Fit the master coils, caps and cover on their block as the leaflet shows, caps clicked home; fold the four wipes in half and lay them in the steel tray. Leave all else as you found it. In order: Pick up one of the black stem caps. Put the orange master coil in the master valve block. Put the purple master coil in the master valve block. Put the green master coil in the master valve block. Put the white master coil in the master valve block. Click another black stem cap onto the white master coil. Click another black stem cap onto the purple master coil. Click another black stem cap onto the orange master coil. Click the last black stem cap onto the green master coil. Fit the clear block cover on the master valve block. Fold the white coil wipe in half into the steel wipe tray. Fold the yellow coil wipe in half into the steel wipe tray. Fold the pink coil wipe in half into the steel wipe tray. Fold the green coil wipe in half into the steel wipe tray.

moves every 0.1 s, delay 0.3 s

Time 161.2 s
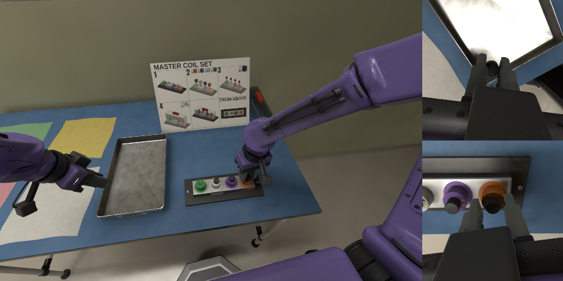C550 R537637324500600500595500532032e571514287 L427617309517595526584500446018e458508247 E488550

R500496500 L505500501e510503501
R500491500 L510501501e517505503
R502483502 L510501501e517505503
R504478504
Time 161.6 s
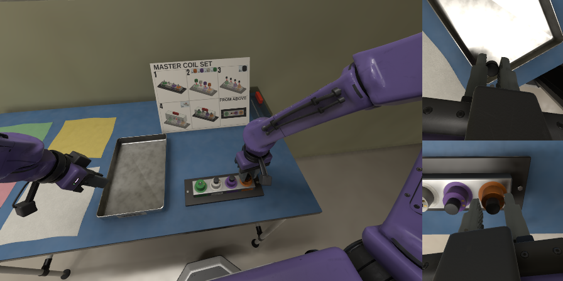C550 R537637324500600500595500532032e571514287 L427617309517595526584500446018e458508247 E488550

R503482505
R501490503
R500497501
hold
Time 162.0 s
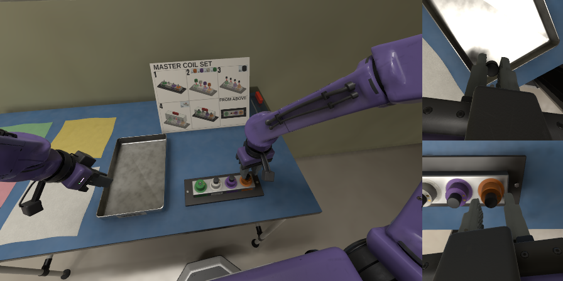C550 R538631324500600500595500532032e573512284 L430617309517595526584500446018e463510248 E488550

hold
hold
R503497504 L504501506e495499501
R505493510 L508503514500501500500e489499504
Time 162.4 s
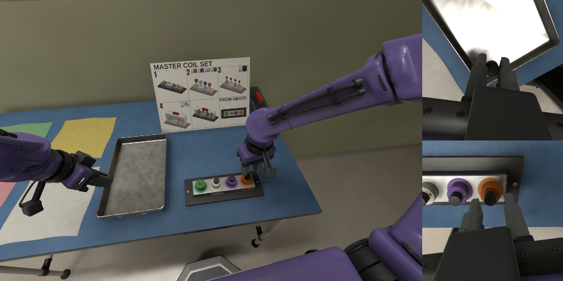C550 R538630325500600500595500532032e575512283 L430617309517595526584500446018e463510248 E488550

R510487520 L514506527e483500510
R516484529501500500503 L520507536500502500500e481502515
R521485538504501501500 L526508539500502500500e482504517
R526489544508503502503 L531507537501502501500e485504515
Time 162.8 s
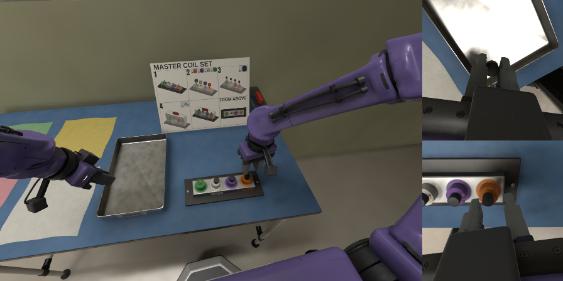C550 R539628327500600500595500532032e576512283 L432618312517595526584500446018e462510249 E488550

R529492548510504502500 L534506528501502500500e488503510
R530493551512505502500 L536504519e492501505
R531494552512505502500 L536503510501501500500e495500501
R531495552513505502504 L536502504e499499498
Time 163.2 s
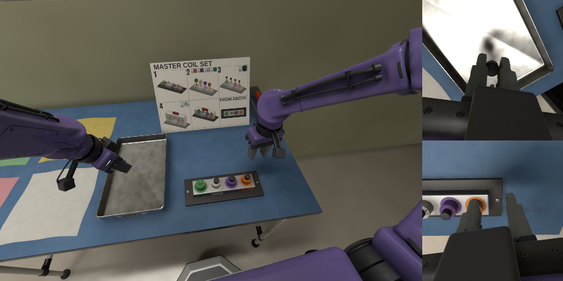C550 R546624339498600505595500530036e581513283 L440621324517595525583500444018e456511253 E488550

R532495552512505503500 L537502500e500498496
R531495553513505503500 L538501497e500498496
R530494553513505503500 L540501494e501497495
R528495553513505502503 L542500492e502498495
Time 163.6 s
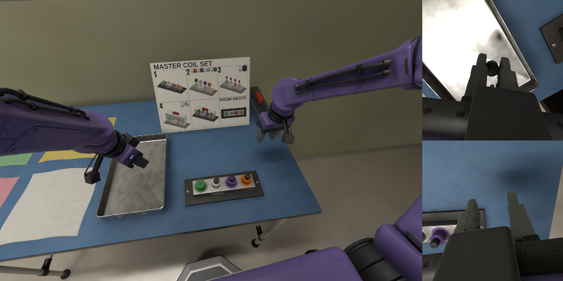C550 R556622356496598518597499525040e586516286 L452622328517595526582501443018e454511255 E488550

R524495553513505502500 L543500492e504498495
R520496553512505502500 L543501491e505499496
R514497551511504502500 L543501491e507500497
R509498548509503502500 L543501491e507501498
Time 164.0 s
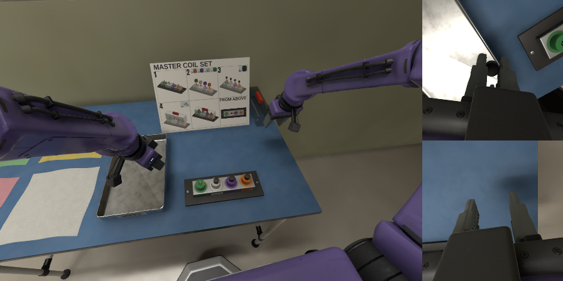C550 R566620374494595532598500519043e590520290 L465622326517595526582501443018e455510253 E488550

R504498544507501501500 L542501492e508502500
R500499542506501501500 L540502492e508502501
R496499542506500501500 L535505492e507503503
R494501542506500501500 L530507492e507504505
